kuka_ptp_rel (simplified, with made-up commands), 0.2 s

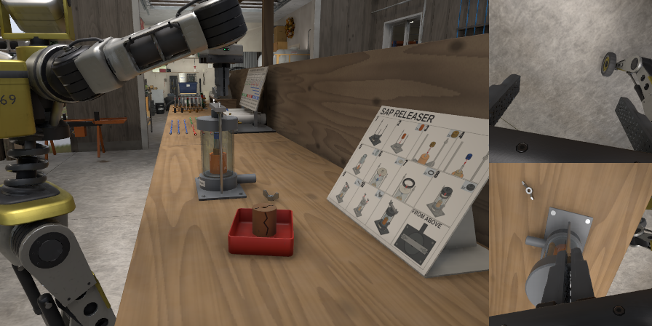R joints 119 54 -95 105 -69 103 -30, 404 -240 307, 0 -1 -100, -99 13 0, 4. L joints 63 132 -61 111 109 -92 -16, 160 554 252, 0 0 -100, 0 -100 0, 110. Torso joints 450. Base. Camera -244 -986 342, 68 70 -23, 71 -70 -1

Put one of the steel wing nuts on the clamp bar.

R: PTP_REL {A1 -0.49, A2 -0.92, A3 0.09, A4 0.76, A5 0.00, A6 -0.75, A7 1.02}
R: GRIP(0.0)
